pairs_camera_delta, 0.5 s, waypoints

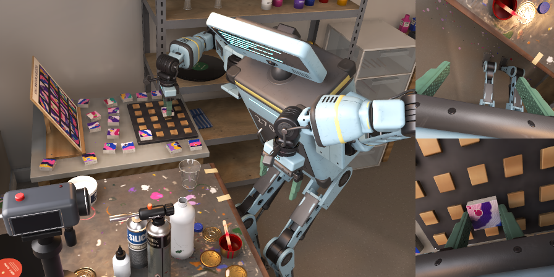R -169 -123 1824, -6 81 59, -29 -57 76, 45. L 200 128 1239, -6 80 59, -60 -50 62, 110. Base. Camera 1026, 5 -81 -58

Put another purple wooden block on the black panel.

R: position x=-1 y=+14 z=+12 rotation rx=+0.0 ry=+0.4 rz=+0.3 grip=-12 | L: position x=+0 y=+0 z=+0 | base forward=+0 left=+0 turn_left=+0.0
